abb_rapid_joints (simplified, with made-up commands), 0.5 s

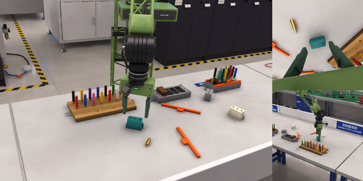R joints 10 65 75 0 41 12, 1021 -168 61, -1 1 -100, -38 -92 0, 69. Torso joints 816. Base. Camera 1832 -333 583, -87 17 -46, 16 98 6
MoveAbsJ [10.0,65.1,74.6,0.4,40.9,12.1], v10, fine, tool0;
g_MoveTo 68.9;
Set_torso [815.6];
Set_base [0.0,0.0,0.0];

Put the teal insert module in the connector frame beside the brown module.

MoveAbsJ [9.9,65.5,74.6,0.1,40.2,12.2], v20, fine, tool0;
